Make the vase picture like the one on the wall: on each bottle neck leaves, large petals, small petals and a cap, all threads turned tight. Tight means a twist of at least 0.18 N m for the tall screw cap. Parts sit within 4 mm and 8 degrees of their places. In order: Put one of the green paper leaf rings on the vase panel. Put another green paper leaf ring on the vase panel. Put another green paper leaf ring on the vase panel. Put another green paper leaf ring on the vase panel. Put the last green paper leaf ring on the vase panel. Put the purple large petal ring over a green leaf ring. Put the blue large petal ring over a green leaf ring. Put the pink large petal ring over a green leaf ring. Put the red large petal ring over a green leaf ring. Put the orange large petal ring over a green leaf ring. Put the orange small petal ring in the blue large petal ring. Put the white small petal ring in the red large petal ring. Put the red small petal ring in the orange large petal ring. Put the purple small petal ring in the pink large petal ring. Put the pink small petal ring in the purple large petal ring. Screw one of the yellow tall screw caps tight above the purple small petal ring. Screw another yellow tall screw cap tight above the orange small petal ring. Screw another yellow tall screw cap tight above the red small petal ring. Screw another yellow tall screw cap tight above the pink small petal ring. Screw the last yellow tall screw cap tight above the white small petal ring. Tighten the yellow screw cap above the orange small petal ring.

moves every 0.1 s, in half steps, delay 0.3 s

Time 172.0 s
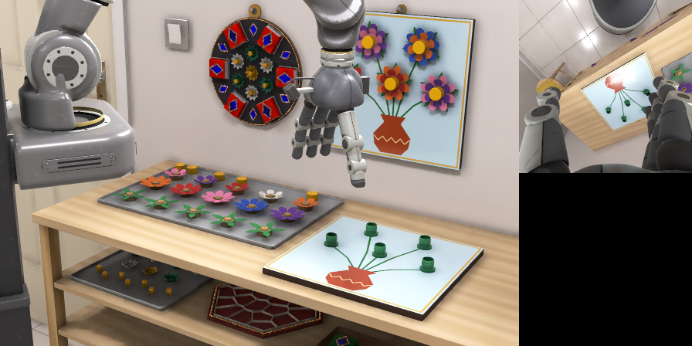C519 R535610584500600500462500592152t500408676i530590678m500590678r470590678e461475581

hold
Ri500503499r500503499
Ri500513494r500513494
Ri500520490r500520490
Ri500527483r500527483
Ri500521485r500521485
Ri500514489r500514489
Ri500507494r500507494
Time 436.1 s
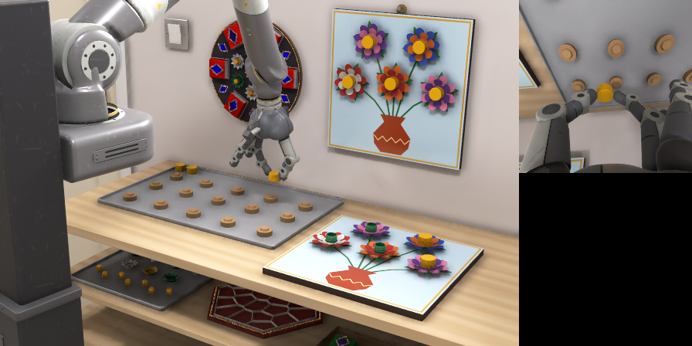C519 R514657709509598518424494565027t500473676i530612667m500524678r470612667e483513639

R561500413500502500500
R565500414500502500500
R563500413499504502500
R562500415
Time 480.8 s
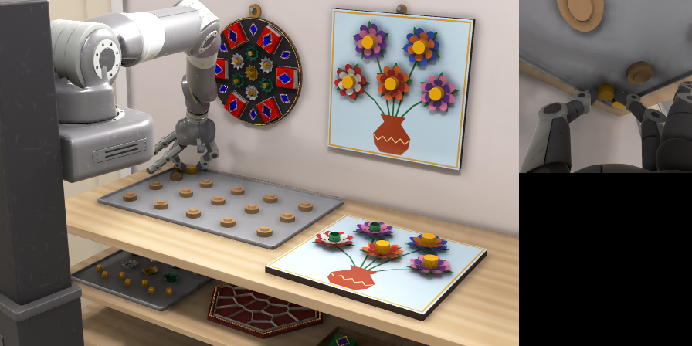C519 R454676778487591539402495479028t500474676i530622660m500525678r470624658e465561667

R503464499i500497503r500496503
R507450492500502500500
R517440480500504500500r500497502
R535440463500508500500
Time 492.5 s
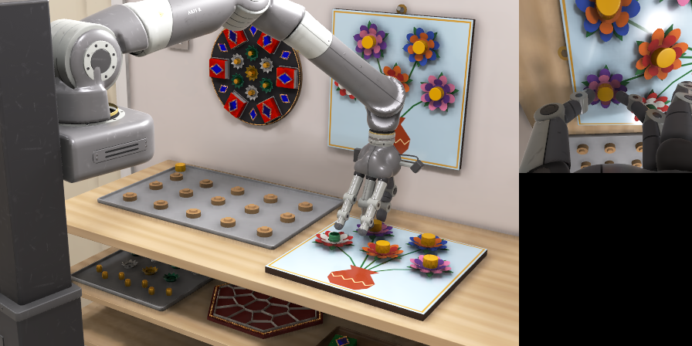C519 R570669662498600497449496414036t500469676i530620661m500528678r470618663e491544646

R501500498500402500500i500503497
R500498500500400500500i500503497
R500498500500400500500i500503497
R500498500500402500500
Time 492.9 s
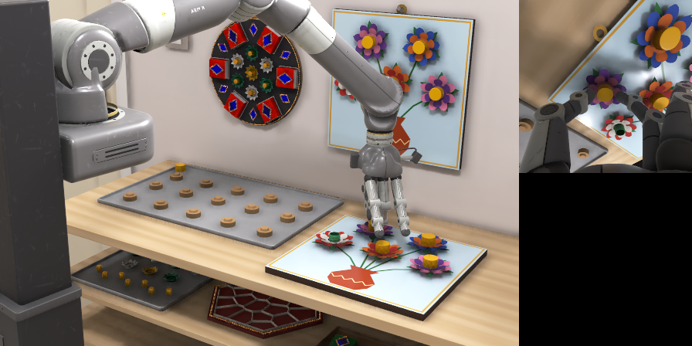C519 R570669662501600497524496403036t500469676i530618663m500528678r470623659e494539642

R498500499499402502500i500505496
R500500500501402503500
R500500500502402501500i500506495
R500500500500400500500i500505496
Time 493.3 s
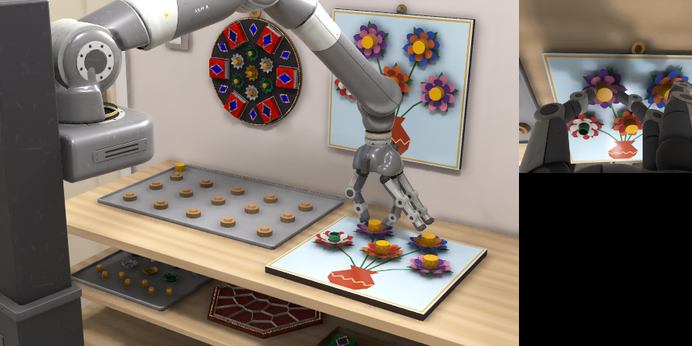C519 R570669662503600498586496448036t500469676i530616665m500528678r470624657e498535635

R498500499500400500500i500504496
R500500500500402500500
R501500498500402500500
R499500497500402500500
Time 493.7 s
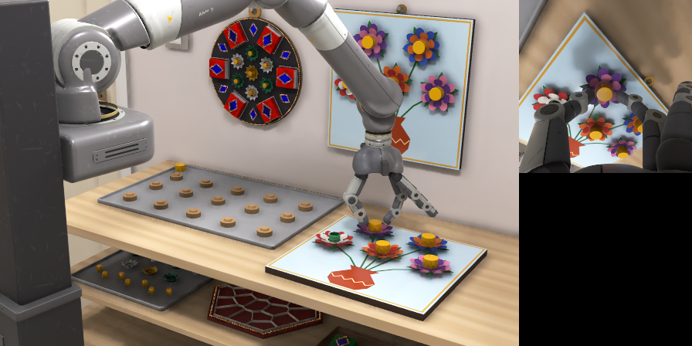C519 R570669662503600501597497524036t500469676i530622660m500528678r470624657e503533628

R498502499500400500500
R500504500499400502500
R500504500499404502500
R500504500500422500500
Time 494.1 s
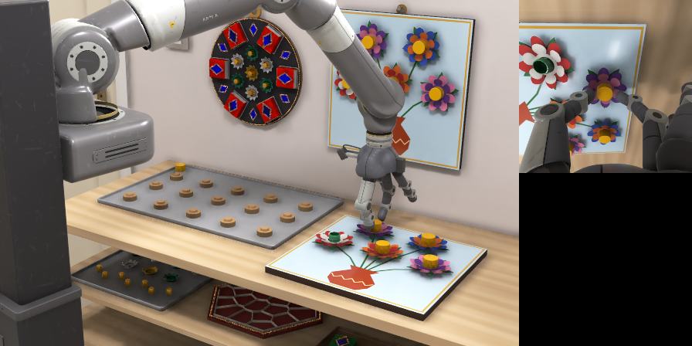C519 R570669662502600503553497585036t500469676i530624657m500528678r470625657e507534620

R500504500500446500500
R500502500500472500500
R500500500
hold
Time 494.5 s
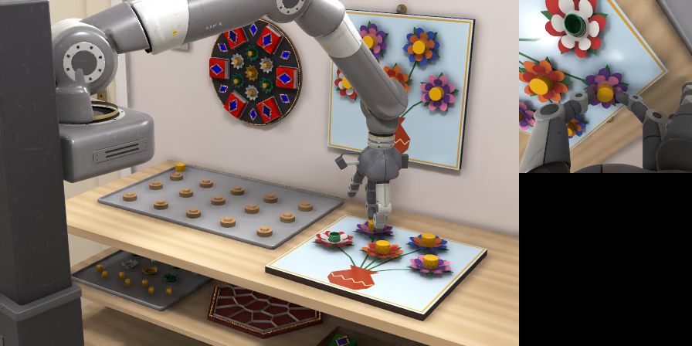C519 R570669662499600503484497599036t500469676i530624657m500528678r470625657e510536614

hold
Rt500506500m500495500
hold
Rm500495500
Rt500500499m500495500
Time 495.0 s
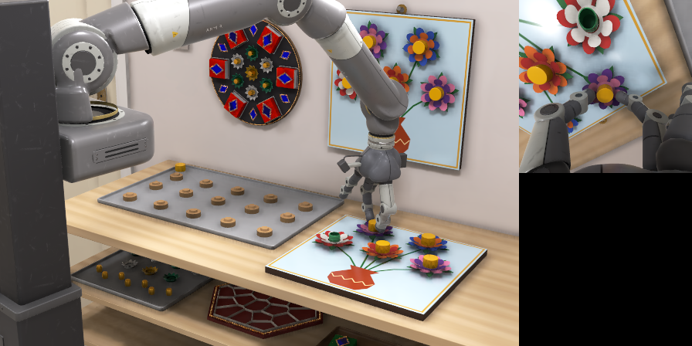C519 R570670662499600503472497596036t500469676i530624657m500528678r470625657e511537613

Rt500506498i500499501m500492497r500499501
Rt500516494i500494505m500478491r500495504
Rt500525490i500493506m500466483r500493506
Rt500526489i500492506m500464482r500492506
Ri500492506m500464482r500492506
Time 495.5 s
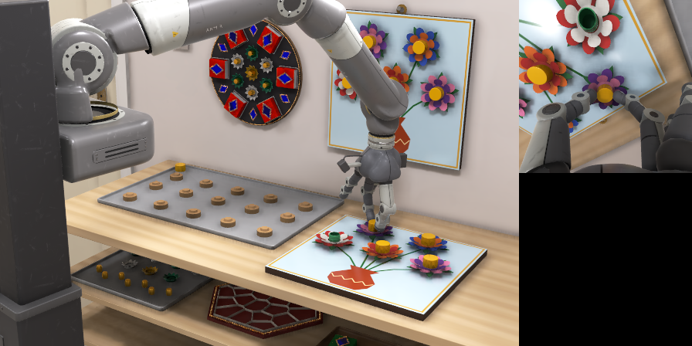C519 R570670662499600503472497596027t500473676i530624657m500523678r470624658e511537613

Ri500492506r500492506
Rt500525490i500492505r500492505
Ri500492505r500492505
Ri500492505r500492505
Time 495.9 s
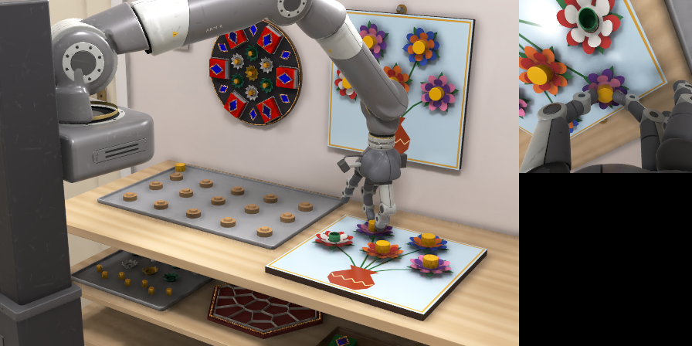C519 R570670662499600502472497596024t500475675i530614665m500522677r470614665e511537613

Ri500513490r500514490
Ri500514490r500514490
Ri500514490r500514490
Ri500508494r500510491
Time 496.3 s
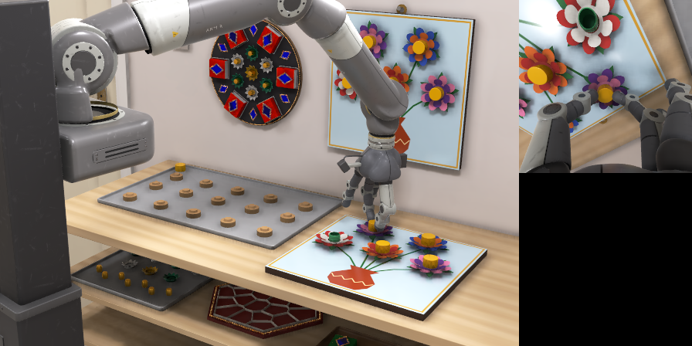C519 R570670662499600502473497596024t500475675i530605671m500522677r470606671e511537613

Ri500506495
Ri500505496r500504496
hold
hold
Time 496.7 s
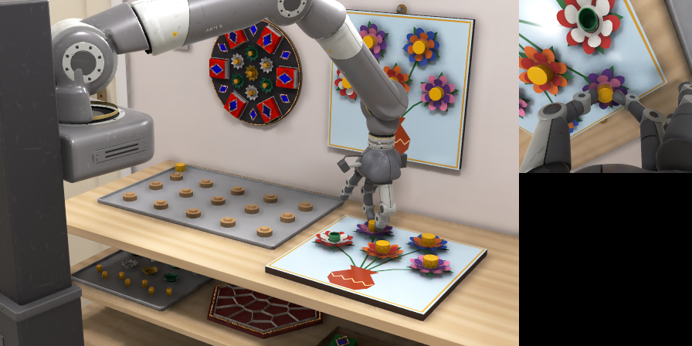C519 R570670662499600502473497596024t500475675i530622659m500522677r470623658e511537613

hold
hold
R500500500500524500500
R500500500500552500500
R500500500500576500500
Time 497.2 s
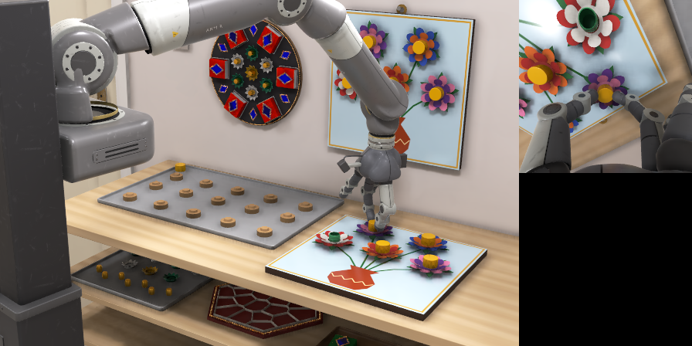C519 R570670662499600502473497596024t500475675i530626656m500522677r470624657e511537613

R500500500500592500500
R500500500500598500500
R500500500500600500500
R500500500500600500500
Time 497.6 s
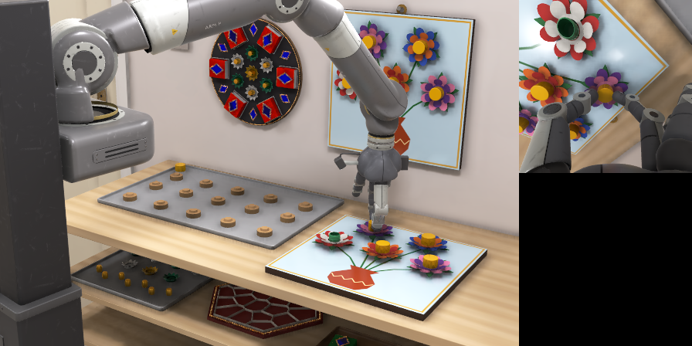C519 R570670662500600503509497600024t500475675i530626656m500522677r470624657e509536616

R502500501500600500500
R502500501500600500500
R500500500499600497500
R500500500499598497500
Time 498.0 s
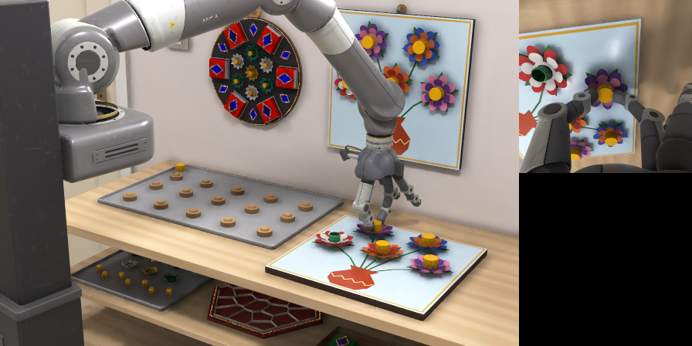C519 R570670662502600502576498565024t500475675i530626656m500522677r470625657e506535623

R502500501500598500500e482506528
R501500498500600500500
R501500498500600500500
R500502500500598500500
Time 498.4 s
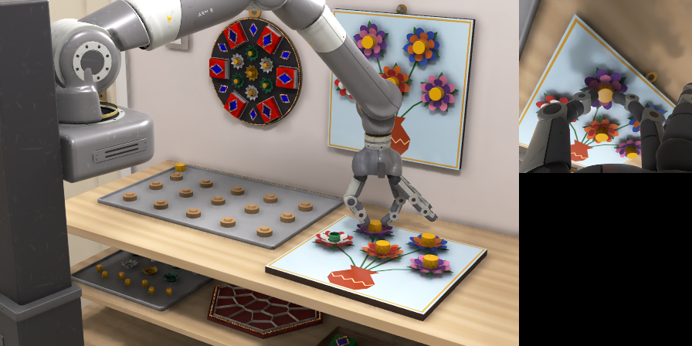C519 R570670662503600500600497493024t500475675i530626656m500522677r470625657e501535631

R501502498500598500500
R501502498500600500500
R500502500498600499500
R501504498498598499500
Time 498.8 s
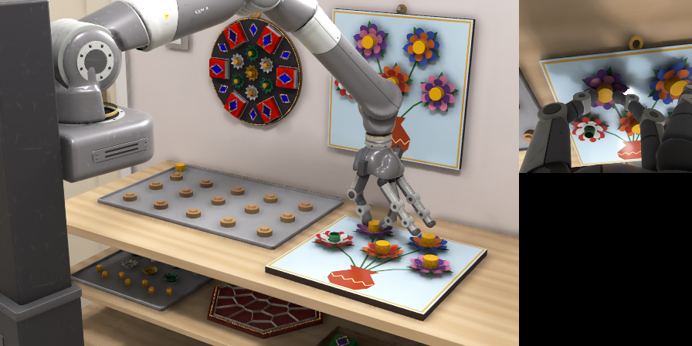C519 R570670662502600498566498425024t500475675i530626656m500522677r470625657e497538637

R499504497500598500500
R499504497500588500500
R498504499500576500500
R498502499500564500500
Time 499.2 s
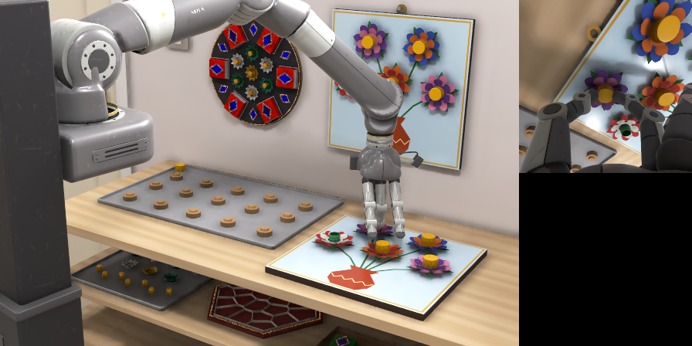C519 R570670662500600497494497400024t500475675i530626656m500522677r470625657e493542644

R498502499499550502500
R498502499499538502500
R498502499500530500500
R498502499500526500500
